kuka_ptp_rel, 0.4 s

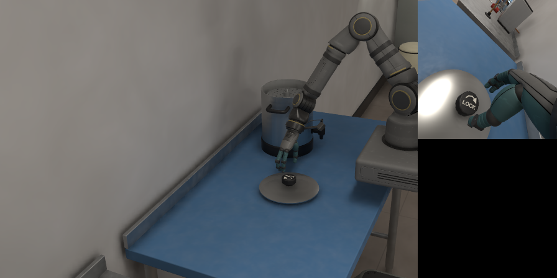R joints 21 35 31 122 52 23 -119, 406 157 99, 0 0 -100, 26 97 0, 61, tips 12 3 104, 18 76 106, 3 76 105. Torso joints 577. Base. Camera -183 1693 1005, 45 -78 -44, -88 -48 -6

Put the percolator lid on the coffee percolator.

PTP_REL {A1 -0.39, A2 0.21, A3 -0.03, A4 0.05, A5 -0.11, A6 -0.36, A7 -0.09}
GRIP(61.0)
